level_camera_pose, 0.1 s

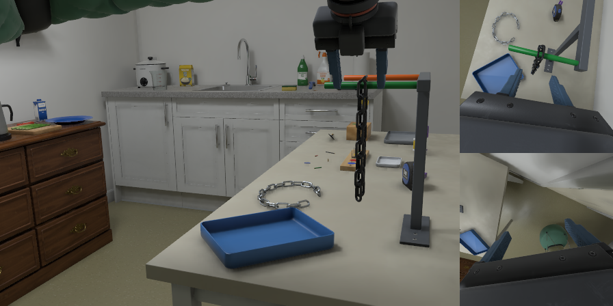R 363 -25 285, 0 100 0, 20 0 -98, 110. L 203 49 724, 23 82 53, 92 0 -40, 56. Camera 1173, -1 22 98, 100 3 0
R591494321500600500520500402110 L551512431523582553592500460056

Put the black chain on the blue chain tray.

L552519435523582553592500460052
